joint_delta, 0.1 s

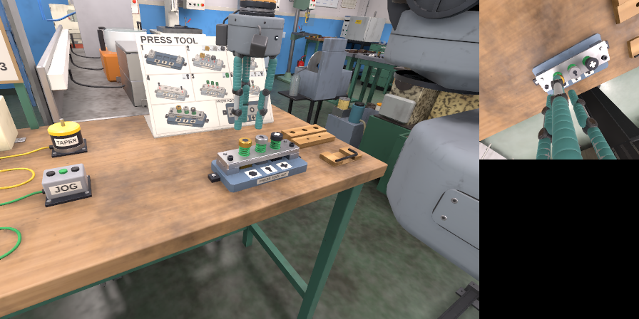R joints -46 45 27 121 -9 37 -24, 487 121 136, 1 0 -100, 27 -96 0, 37. Torso joints 843. Camera 49 396 335, 74 -45 -50, -48 -87 7

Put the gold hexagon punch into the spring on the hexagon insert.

R518476438478473603477533
